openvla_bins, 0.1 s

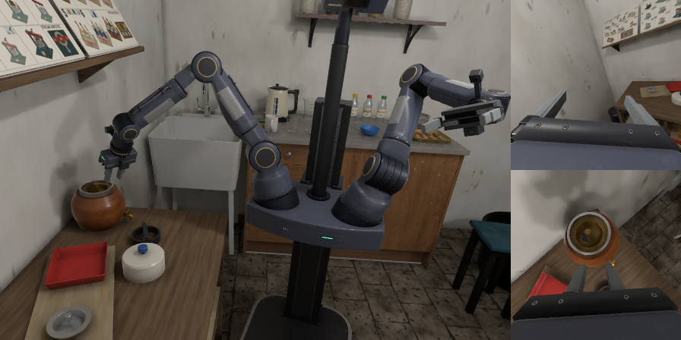R -496 25 1213, -41 72 56, 61 -24 75, 36. L 430 -100 755, -77 28 -58, -59 6 81, 110. Base. Camera 756, 6 -91 -41

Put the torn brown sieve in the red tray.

114 124 134 133 122 128 83 128 128 128 128 128 128 255 128 128 128
